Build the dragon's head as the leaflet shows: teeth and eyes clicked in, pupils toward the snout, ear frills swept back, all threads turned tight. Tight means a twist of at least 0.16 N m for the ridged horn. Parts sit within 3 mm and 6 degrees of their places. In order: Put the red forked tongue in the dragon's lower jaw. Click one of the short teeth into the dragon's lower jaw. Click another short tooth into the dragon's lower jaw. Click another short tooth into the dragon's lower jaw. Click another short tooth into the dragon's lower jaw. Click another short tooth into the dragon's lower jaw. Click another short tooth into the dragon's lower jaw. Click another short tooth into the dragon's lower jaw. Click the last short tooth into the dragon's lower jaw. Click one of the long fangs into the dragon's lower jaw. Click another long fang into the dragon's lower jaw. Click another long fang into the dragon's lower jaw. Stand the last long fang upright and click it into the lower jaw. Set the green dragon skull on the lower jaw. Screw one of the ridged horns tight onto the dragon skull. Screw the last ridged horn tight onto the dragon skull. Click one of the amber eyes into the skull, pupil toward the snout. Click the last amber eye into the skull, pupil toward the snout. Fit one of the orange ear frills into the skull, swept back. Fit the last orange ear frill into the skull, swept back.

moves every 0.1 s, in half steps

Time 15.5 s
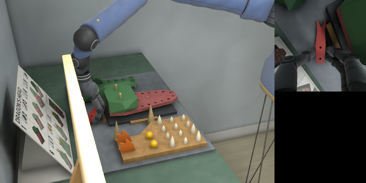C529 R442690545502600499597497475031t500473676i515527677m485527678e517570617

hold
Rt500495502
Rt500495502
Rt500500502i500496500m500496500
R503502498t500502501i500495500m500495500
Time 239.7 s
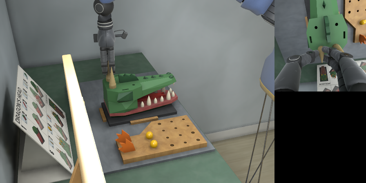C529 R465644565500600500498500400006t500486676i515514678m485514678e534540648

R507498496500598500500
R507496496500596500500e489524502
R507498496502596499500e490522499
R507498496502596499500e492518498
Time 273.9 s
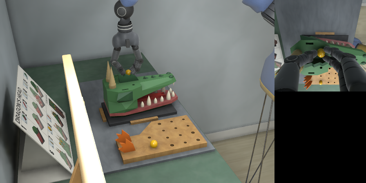C529 R484650571500600500598500522017t500480677i515520678m485519678e544529656

Rt500512496i500490497m500491497
R503502498t500515494i500488496m500488496
R503506498i500487496
R502510499
R502508499
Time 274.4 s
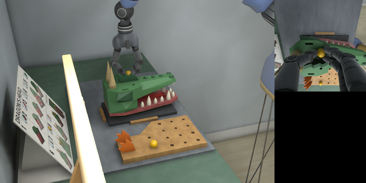C529 R484651571500600500598500522016t500480677i515519678m485519678e544530657

R501508497
R503510498t500515494
R502512499
R502514499
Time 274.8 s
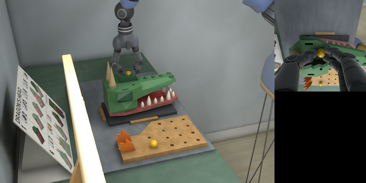C529 R484652571500600500598500522016t500481676i515519678m485519678e543530657

R502514499
hold
hold
R502496499t500509497i500493498m500493498e502496496
R502478496t500502500i500499500m500499500
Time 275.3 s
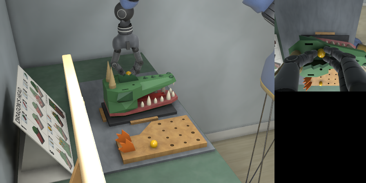C529 R484652571500600500598500522016t500481676i515519678m485519678e543530656

R505454485t500499500i500501500m500501500
R510436471t500497499i500502499m500502499
R522444443501502502500t500495500i500504500m500504500
R528466418t500494500i500505500m500505500e488482444
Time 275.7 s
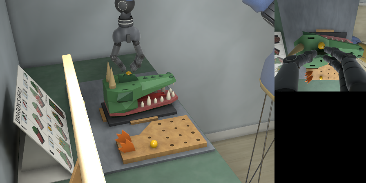C529 R485642565500600500598500521021t500478676i515521678m485521678e545525653

R531486400502504499500i500504500e479488431
R531496395t500497500m500503500e476496428
R533498396500504500500e474502429
R535496395500506500500e477504430
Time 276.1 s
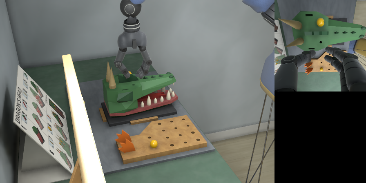C529 R492641544500600501598500519029t500474676i515525678m485525678e541522637

R537496394e478506425
R535500395498504501500e480508423
R532502394498506501500e482508422
R532506394e481512418
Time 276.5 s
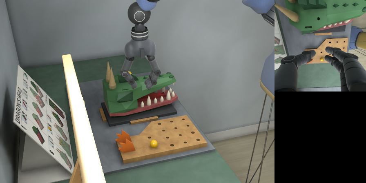C529 R498641522500600501599500515029t500474676i515525678m485526678e537523619

R533516396499504498500e480518416
R533526399499504498500e480526416
R530542410498504501500e477534423
R526560424498504501500e474544434
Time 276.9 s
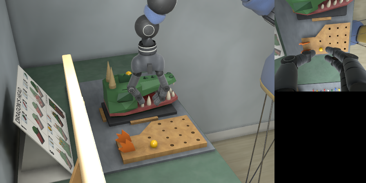C529 R505647501500600501599500512029t500474676i515525678m485526678e534527601

R518578445
R512592465
R507598484
R506598494e470562485
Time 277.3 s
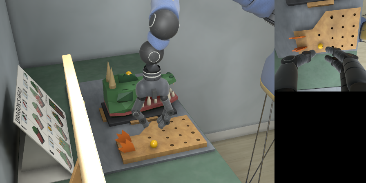C529 R507666492501600501599499511029t500474676i515525678m485526678e528539592

R504586500e477554488
R504570500e480548491
R502552499
R502536499
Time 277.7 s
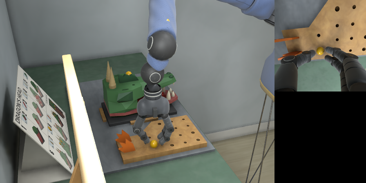C529 R508682492501600500599499511029t500474676i515525678m485526678e524548590

R502516499
hold
hold
R500498500t500503500i500496500m500496500
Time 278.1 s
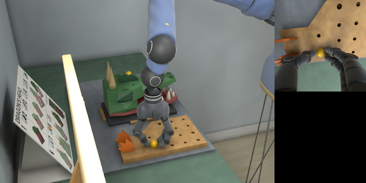C529 R507684493500600500599500511029t500474676i515525678m485526678e523550590

R497500499t500504500
Ri500495500m500496500
Rt500504500i500495500m500496500
Rt500504500i500495500m500496500
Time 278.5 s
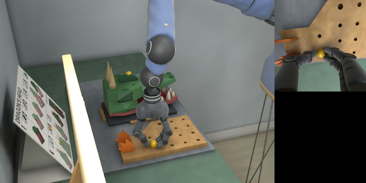C529 R507684493500600500599500511021t500478676i515521678m485521678e523550590

Rt500499500i500499500m500495500
Rt500501500i500499500m500499500
Rt500505499i500496499m500497499
Rt500509497i500494498m500496498
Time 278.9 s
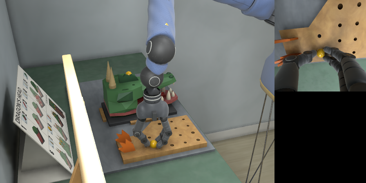C529 R507684493500600500599500511020t500478677i515520678m485520678e523550590

Rt500507497i500495498m500496498
R503494498t500507497i500494498m500495498
R503490498t500506498
R502482499
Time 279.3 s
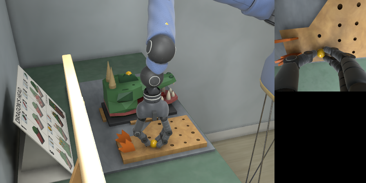C529 R507684493500600500599500511018t500479676i515519678m485520678e523549590

R502474499
R502456499
R502438499
R502414499e521450508
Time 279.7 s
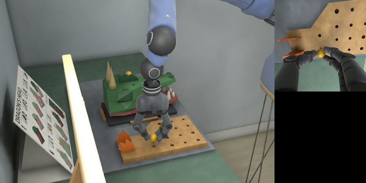C529 R507675493500600500599500511018t500479676i515519678m485519678e525545592

R503400501e528440511
R498394515t500508498i500493498m500494499e529440522
R492402533m500494498e527446537
R483416557t500510497i500492498m500493498
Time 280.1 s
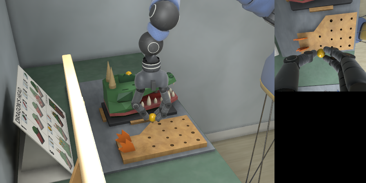C529 R506654496500600500599500511018t500479676i515519678m485519678e531531598

R478434576502498499500
R473456591502496499500
R473472595i500492497
R474486600500498500500e513490581
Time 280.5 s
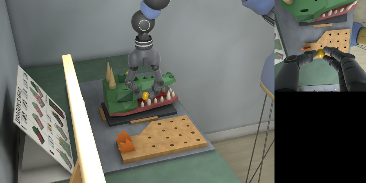C529 R500644515500600500599500513017t500479676i515519678m485519678e535526615

R472492601500498500500
R472494601502496499500
R472496601
R476498592e515502568
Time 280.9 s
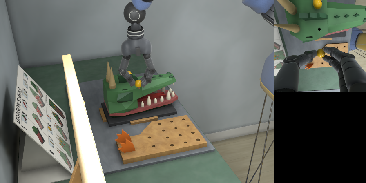C529 R494643537501600500599499515017t500479676i515518678m485519678e538525632

R478498581501498502500e516502558
R482498564e512504544
R487502548
R494512525
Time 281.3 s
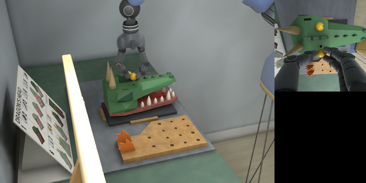C529 R489644552500600499599500516017t500479676i515518678m485519678e542525643

R500522507
R503516501
R502504499
hold
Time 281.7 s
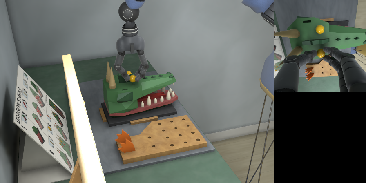C529 R489647553500600500599500516017t500479676i515518678m485519678e541527644

hold
hold
R503500498500506500500
R503502498500512500500
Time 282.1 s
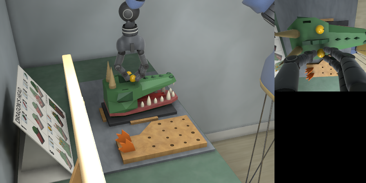C529 R489647553500600500599500514017t500479676i515518678m485519678e540527644

R503504501500510500500
R502504499
R503506498
R503504498
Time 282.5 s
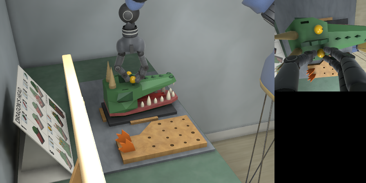C529 R489649553500600500600500510017t500479676i515518678m485519678e540528645

R503502498
hold
hold
hold
R502500499t500514494i500489496m500490497
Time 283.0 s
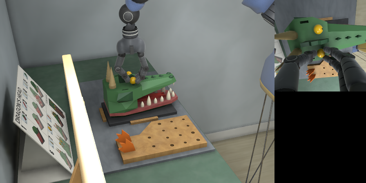C529 R489649553500600500600500510017t500479676i515518678m485519678e540529645

R502504499t500515494i500488496
R503508498t500516493m500489496
R503510498
R503508498t500515494
